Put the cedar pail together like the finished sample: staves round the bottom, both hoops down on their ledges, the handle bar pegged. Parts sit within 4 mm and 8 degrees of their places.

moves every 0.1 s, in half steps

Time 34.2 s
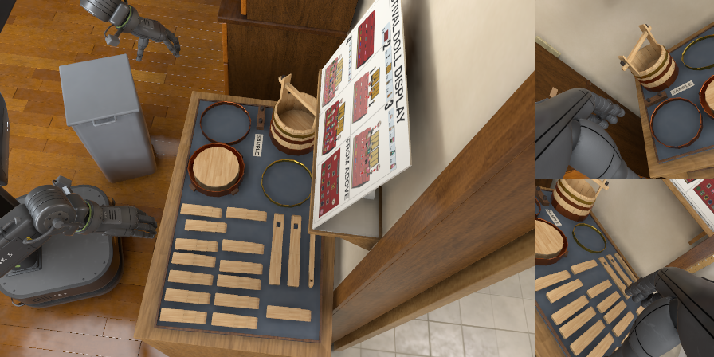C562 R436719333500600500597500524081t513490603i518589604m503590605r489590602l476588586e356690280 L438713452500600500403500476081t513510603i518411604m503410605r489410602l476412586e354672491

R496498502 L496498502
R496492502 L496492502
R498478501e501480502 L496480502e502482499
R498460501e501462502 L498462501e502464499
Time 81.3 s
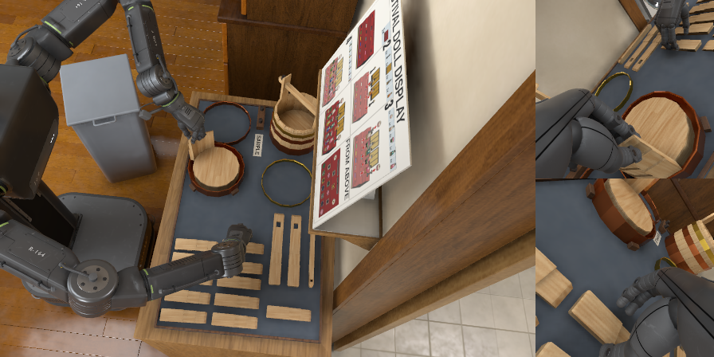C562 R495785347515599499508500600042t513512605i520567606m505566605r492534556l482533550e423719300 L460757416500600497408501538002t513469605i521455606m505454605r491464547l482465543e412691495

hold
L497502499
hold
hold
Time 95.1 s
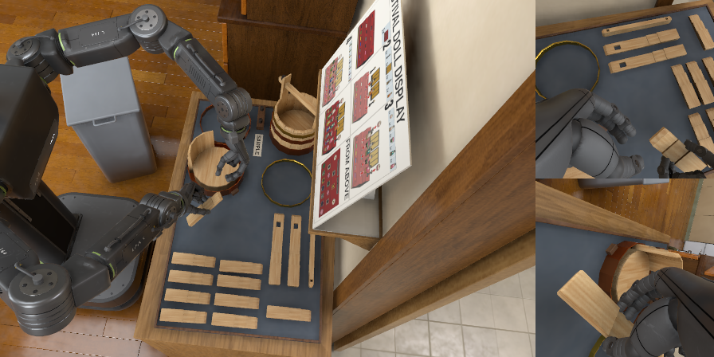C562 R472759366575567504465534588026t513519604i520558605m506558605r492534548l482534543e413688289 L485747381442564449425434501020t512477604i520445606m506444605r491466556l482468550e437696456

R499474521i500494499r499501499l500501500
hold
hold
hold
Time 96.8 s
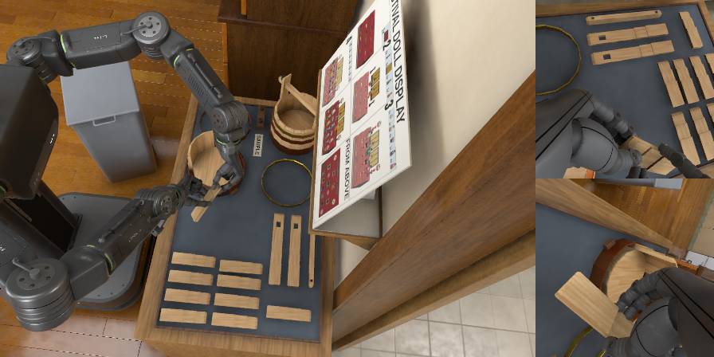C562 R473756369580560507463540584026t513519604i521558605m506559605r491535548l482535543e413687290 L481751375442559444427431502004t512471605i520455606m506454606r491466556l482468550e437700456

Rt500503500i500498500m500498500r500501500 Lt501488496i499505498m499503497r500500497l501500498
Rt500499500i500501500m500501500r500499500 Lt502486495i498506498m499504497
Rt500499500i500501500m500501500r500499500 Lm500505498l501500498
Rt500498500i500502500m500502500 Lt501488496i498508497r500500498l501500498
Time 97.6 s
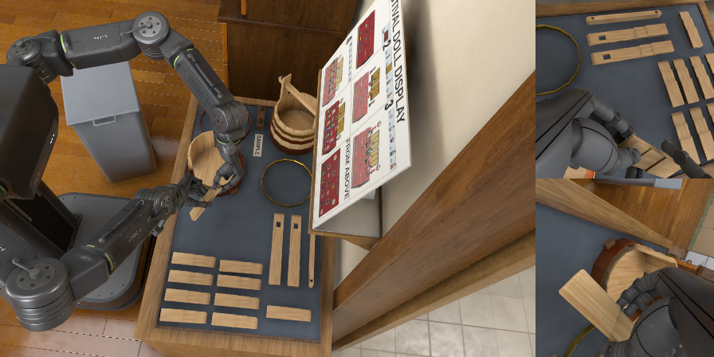C562 R473756369580560507463540584039t513514605i521565606m506565606r491534549l482534544e413687291 L481751375442559444427431502003t512469604i520455606m505454605r492467551l482467546e437700456

Ri499502500l501498503
Rl501499503 Lr500499498l500499498
Rr500500502l501499502
Rr500500502
Rl500500502 Lt502488496r500499499l500499499
R493496499r500500502
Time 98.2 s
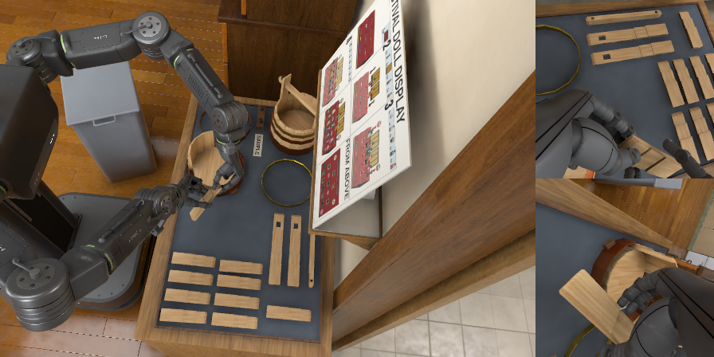C562 R473756369580560507463540584043t513512605i520567606m506567606r492534554l482532549e413687291 L481751375442559444427431502003t512470604i520455606m505454605r492466548l482466543e437700456

R471484492502504504500
R448472481504508512500 L495498503503498496500
R447478466506518526500 L477492516518496482500r500499499l500499500e488452513
R458496452511528539500t500501500m500499500 L455484531535496467500e477414521
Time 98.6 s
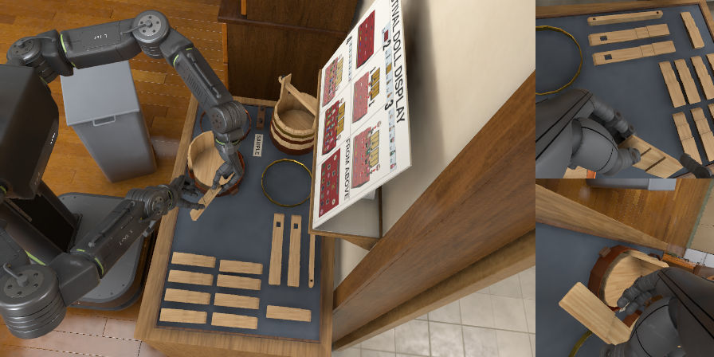C562 R467753366577564505465536586043t513512605i520567606m506567606r492534556l482533550e409685287 L480751375444562445426433500003t512470604i520455606m505454605r492465548l482465543e437698456

R475518441513536554500t500505499i500497499m499497499r500500499 L439478544547494456500
R486530436516540559500t500502500i500498500m500498500r500501500 L433478549554494451500
R492536430516542564500t500504500i500498500m500498500 L431480550555494448500
R494538429516544564500t500499500i500501500m500501500 L431482550555494448500
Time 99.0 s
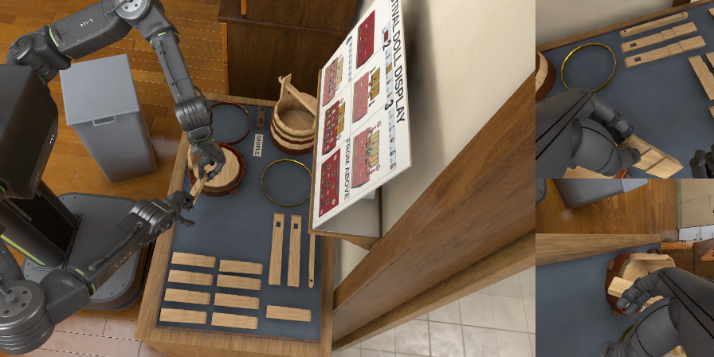C562 R463758355553585497476519595037t513515604i520565605m505565605r492534555l482533550e405689281 L471749383466587465411458482003t512470604i520455606m505454605r492464547l482465543e430679459

R496540428516544564500m500501500e490546476 L433484549554494451500
R496542428518544563500i500501500r500499500e493544481 L437488549551494454500
R496548433516540559500e498544487 L449496550543494461500
R497560441514534551500e504546494 L462508550532496471500
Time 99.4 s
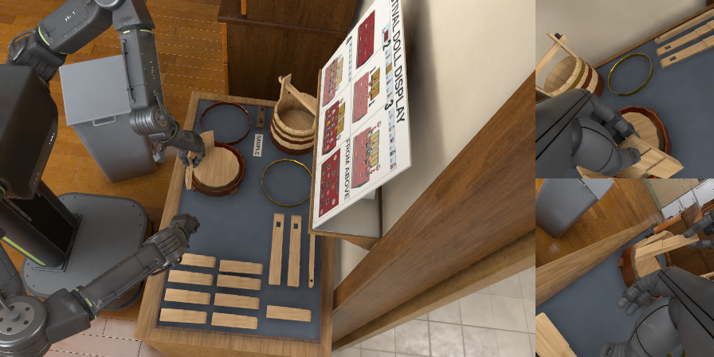C562 R462765343518598497496504600039t513514604i520566605m505566605r492534556l482533550e403697277 L461747392492599491405489471003t512470604i520455606m505454605r492464547l482465543e423665453

R499580458510526538500 L480522550520498481500
R498594474505516524500 L491530549511498490500
R499574489 L498524537
R498542496
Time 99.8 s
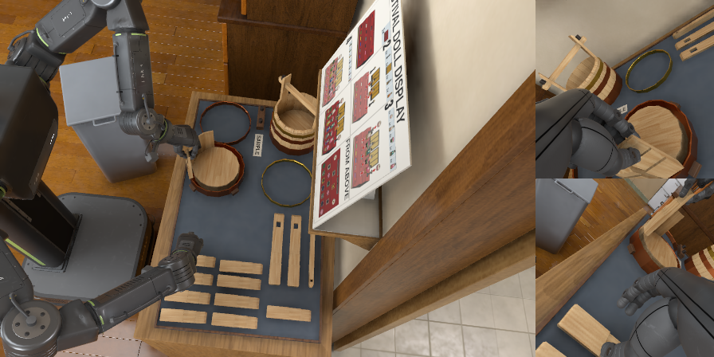C562 R461779337500600501507499600039t513514604i520566605m505566605r492533556l482533550e405705277 L459751400500600499405500469003t512470604i520455606m505454605r492464547l482465543e422664453

L497504508
hold
hold
hold
R498500501 L499500503
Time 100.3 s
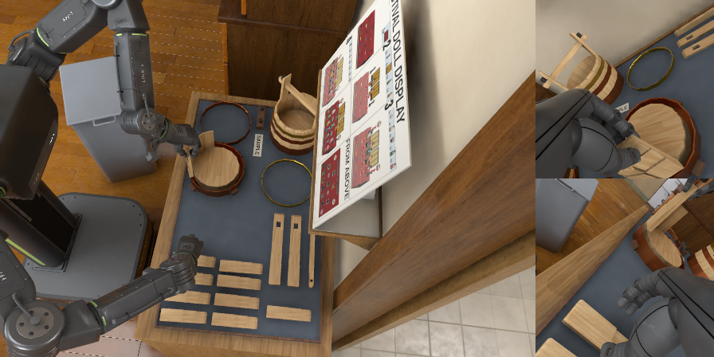C562 R461781337500600500507500600039t513514604i520566605m505566605r492533556l482533550e405707277 L459752400500600500405500469003t512470604i520455606m505454605r492464547l482465543e422664453

R498504501500502500500 L496504506502496499500
R496508502 L496506511502494499500e502498490
R496512502 L496508511503492496500
R496512502 L496508511
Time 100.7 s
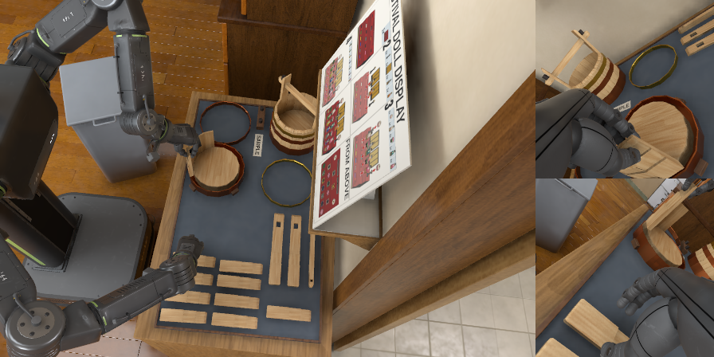C562 R461782337500600500508500600039t513514604i520566605m505566605r492533556l482533550e406707277 L459753401501600501406501466003t512470604i520455606m505454605r492464547l482465543e423663452

R498512501 L496510509501496497500
R498512501 L497512508502496499500
R498512501 L498512505
R498510501 L499512503
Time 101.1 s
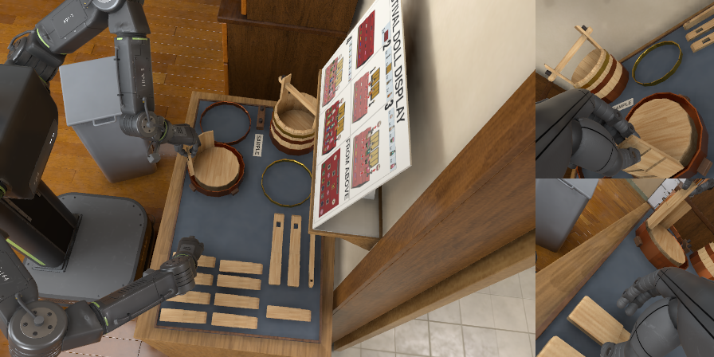C562 R461785337500600500508500600039t513514604i520566605m505566605r492533556l482533550e406708277 L459755403502600502407502464003t512470604i520455606m505454605r492464547l482465543e423664451

L498512501
L498512501
L496512502
L497510504
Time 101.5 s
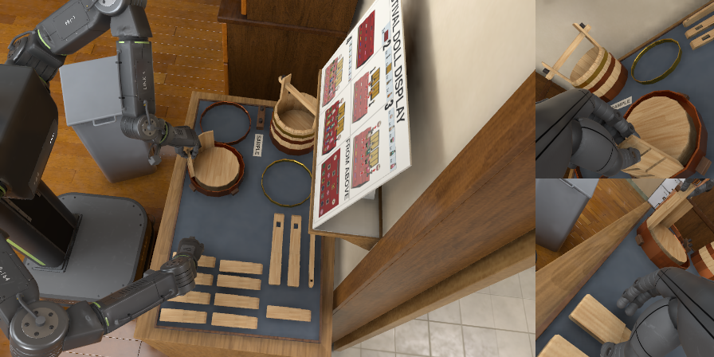C562 R461785337500600500508500600039t513514604i520566605m505566605r492533556l482533550e406709277 L459757403502600502407502464003t512470604i520455606m505454605r492464547l482465543e424665450

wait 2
L498500501
L498500501
hold
L498502501i498509497
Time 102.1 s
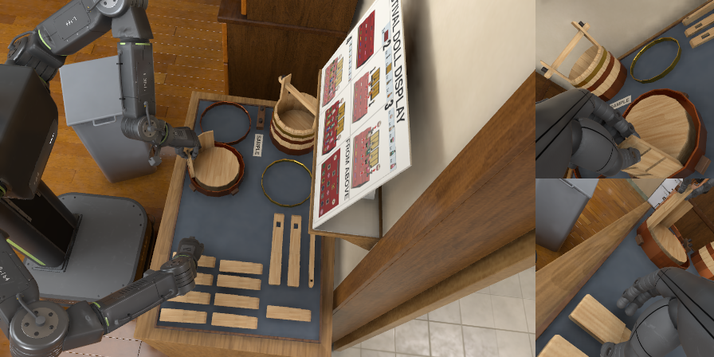C562 R461785337500600500508500600039t513514604i520566605m505566605r492533556l482533550e406709277 L459758403502600502407502464003t512470604i520455606m505454605r492464547l482465543e425666450

R499506503498502501500 L498510501
R499512503 L498520501499500498500
R499518503 L496526502
R498518501t500503500i500497500m500497500 L496528502t502490497i498506497m500504498
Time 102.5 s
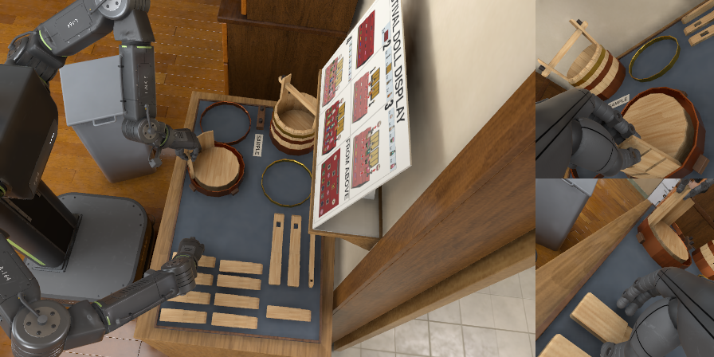C562 R461787337500600500509500600039t513514604i520566605m505566605r492533556l482533550e407710278 L459761403502600502407503464002t512470604i521456606m505454605r492464547l482465543e426668450

R498514501t500505500i500492500m500491500 L496522502t501497499i499502499m500501499
R497510499i500495500m500495500 L498514501t500501500i500499500m500499500
Rt500504500i500495500m500495500 Lt500501500i500499500m500499500
Rt499500500i500499500m500499500 Lt500501500i500498500m500498500
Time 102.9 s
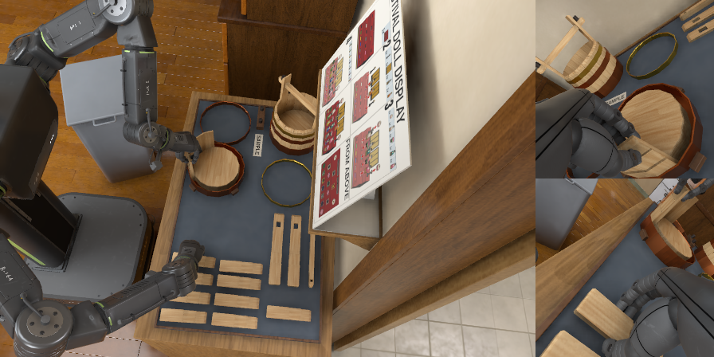C562 R461789337500600500509500600029t513518604i520560605m505560605r492533556l482533550e407711278 L459764403502600502407503464006t512472605i521454606m505453605r492464547l482465543e428670449

Rt500504499i500497499m500497499r500500499l500500499 Lt500502500i500498500m500497500
Rt501509498i500496499m500495498r500500498l501500498 L498496501t500505500i500493500m500494500r500501501l500501501
Rt501512498i500495499m500494498r500500497 L498480501498500501500t500506500i500490500m500493500r500501504l500500502
R497494504l501500498 L499460498497500504500t501504500i499492500r500501503l500501503e482476513
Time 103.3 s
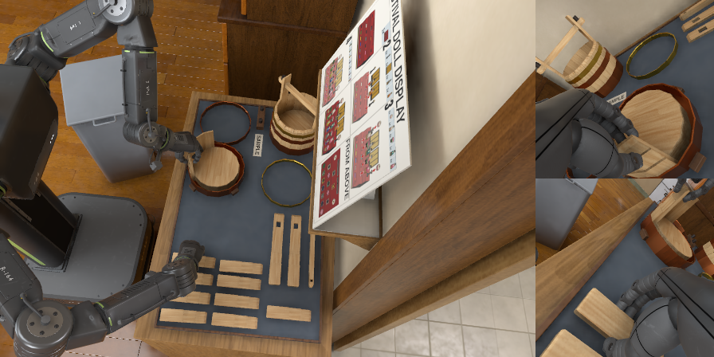C562 R461790337500600500509500600027t513519604i520558605m506558605r492533554l482533548e407711278 L459763403502600502407503464016t512476605i521448606m505447605r492465549l481465544e427669449

R496478506501498497500t501511498i499494499m499494498r500500498l501500498e500484500 L504450494492498511500i499496500r500501506l501502504e479476524
R493460513501496493500r500500498l500500498 L507448487485494519500r500501504l501502504e483486533
R487448527503488483500r500500498l500500498 L512456479477490529500r500500504l500500502e499516552
R479444544504482473500 L515462472470488538500r500500502l500500501e509536558
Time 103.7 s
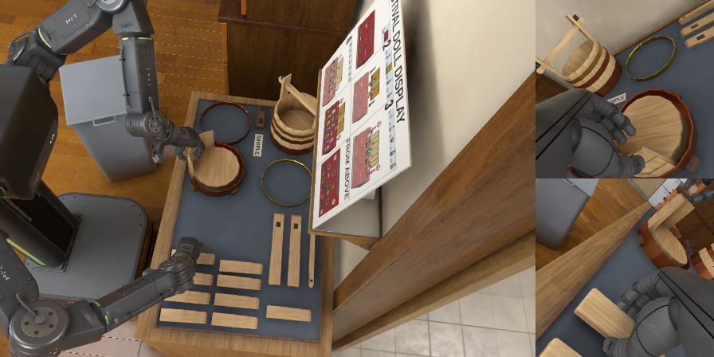C562 R460785339504600500507499600026t513519604i520558605m505558605r492533551l482533546e406707277 L460755400493600495408492461021t513477605i520444606m505444605r492466554l482467548e425667454

R471444563508472462500r500500498l500500498 L518468469465486542500l500500501
R463446579511466454500 L520470468464486545500l500500502
R459448588513462446500 L520470468462486546500
R458450590514460444500r500501498l500501499 L519472466462486546500
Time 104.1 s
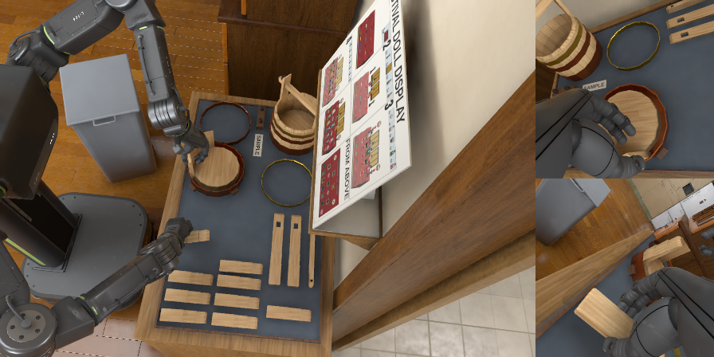C562 R456776350527596508489495599026t513519604i520558605m505558605r492533549l482533544e403704275 L462750394470592474417462459021t513478605i520444606m505444605r492466555l482467550e427674461

R459450592514460444500e501490502 L516476465464486545500
R459450592514460444500e510486511 L511482463467488541500
R461450591514460444500e513484513 L498498461472490534500
R462454586512462447500e518484518 L488512462479492524500
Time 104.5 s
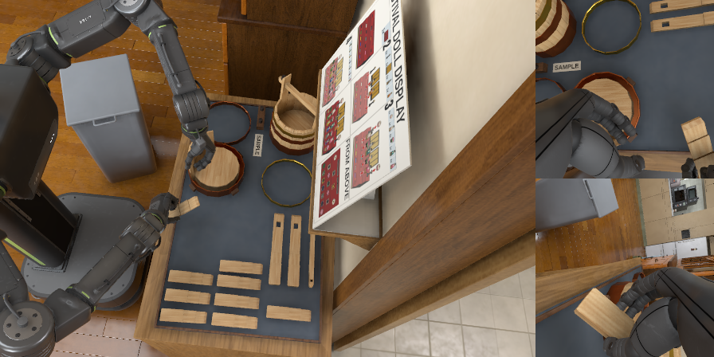C562 R451767366553582524465495593026t513519604i520558605m505558605r492534548l482534543e404701276 L464747387452576455433436463021t513478605i520444606m505444605r492466555l482467550e430681462

R470466562510472462500m500494499r500501499l500501499e514490515 L486516471487494515500
Re510496511
hold
hold
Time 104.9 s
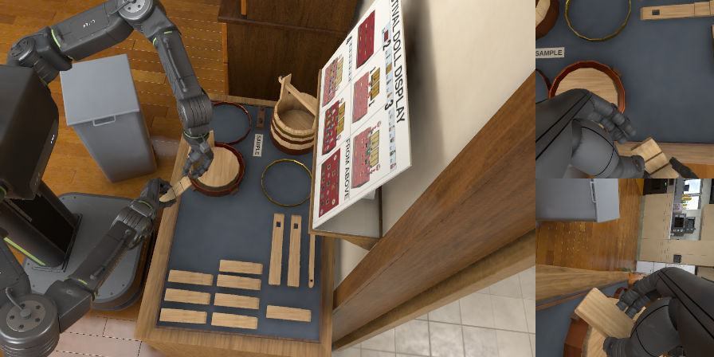C562 R448763374562571534453499588026t513519604i520558605m505558605r492535547l482535543e405699278 L462749383449570450438430465021t513478605i520444606m505444605r492466555l482467550e432685461

Rt500511498r499501500
hold
hold
R496500502
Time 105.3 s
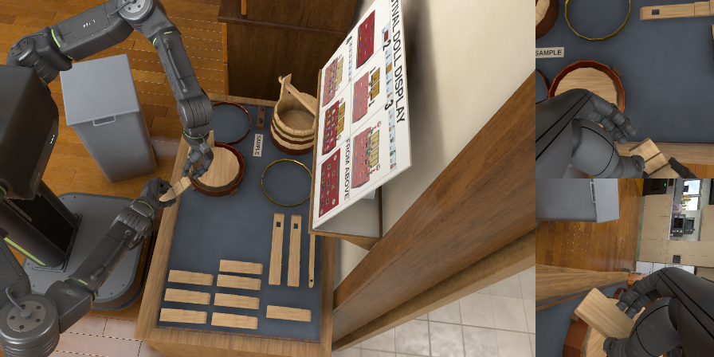C562 R448763374562571534453498588026t513519604i520558605m505558606r491536547l482535543e405699278 L462749383449570450438430465021t513478605i520444606m505444605r492466555l482467550e432685461

hold
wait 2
L493506495500502500500
L489514487502504499500
L484520481504506498500
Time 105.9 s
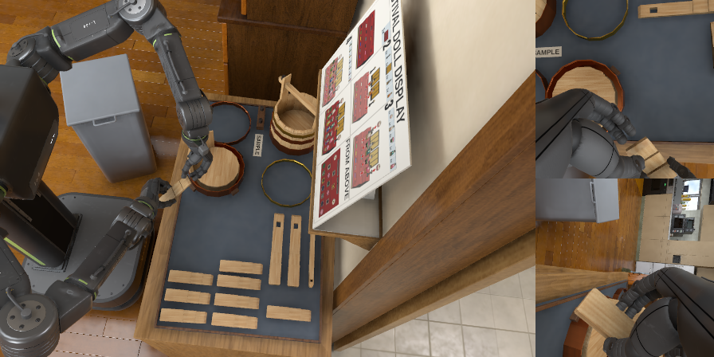C562 R448763374562571534453498588026t513519604i520558605m505558606r491536547l482535543e405699278 L461750382448570451438430466021t513478605i520444606m505444605r492466555l482467550e432685461

L484520481t500497500i500505500m500503500
L488514486503502496500t500494500i500507500m500505500
L491508491i500507499m500505500
Lt500495500i500507499m500505500
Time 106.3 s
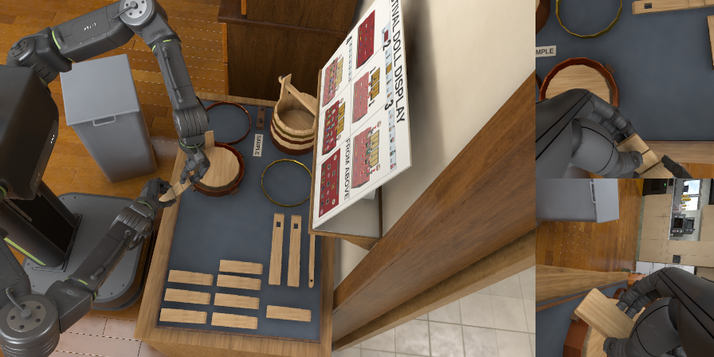C562 R448763374562571534453498588026t513519604i520558605m505558606r491536547l482535543e405699278 L460753380448572453436431465010t513472605i520451605m505449605r492466555l482467550e433685458

Lt500495500i500506500m500505500
Lt500495500i500505500m500505500
Lt500499500i500500499m500505500
Lt500498499i500501499m500502500
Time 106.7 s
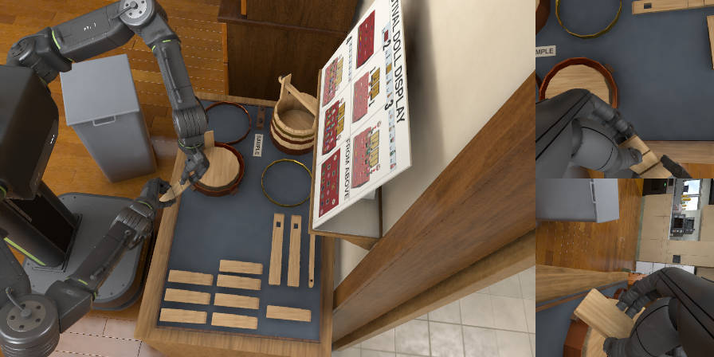C562 R448763374562571534453498588026t513519604i520558605m505558605r491536547l482535543e405699278 L460753380449572453436431465005t513471605i520454605m505454606r492466555l482467550e433685458

Rt500509498i500496499m500496498 Lt500492498i499505499m500502499
Rt500503500i500499500m500499500 Lt501487496i499507498m500503497r500500498l501500498
R496498502t500499500i500501500m500501500 Lt501485495i498508497m500505496
Rt500499500i500501500m500501500 Li498508497m499506497r500500497
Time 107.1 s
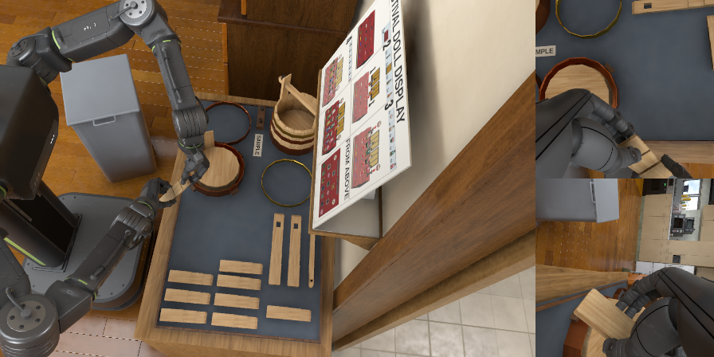C562 R448763374562571534453498588029t513517605i520559605m505559606r491536547l482535543e405699278 L460753380449572453436431465003t513469605i520454606m506454605r492466554l482467548e433685458

Rt500498500i500502500m500502500 Ll500500498
Rt500498500i500502500m500502500 Lr500500498
Rt500495500i500506500m500507500r500500501l500500501 Lr500500498l500500498
Ri500506500m500507500r500498503l501498502
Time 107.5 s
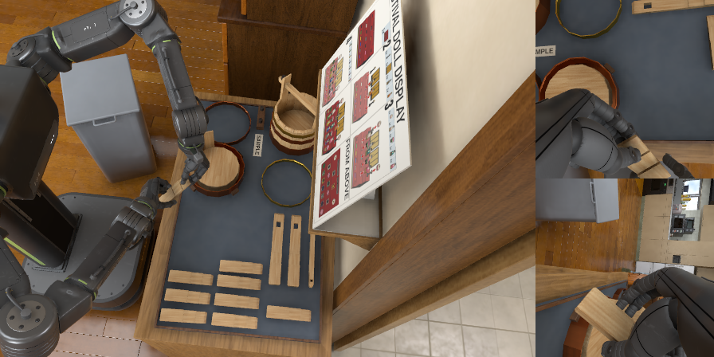C562 R448763374562571534453498588037t512514605i520564605m505564606r491535548l481535543e405699278 L460753380448572453436431465002t512469605i520455606m505454605r492466551l482467546e433685458

Rr500499505l500499503 Lr500500498l500499498
Rr500499503l501498504
Rr500500502l500500505 Lt502487495r500500498l500499498
Rr500500502
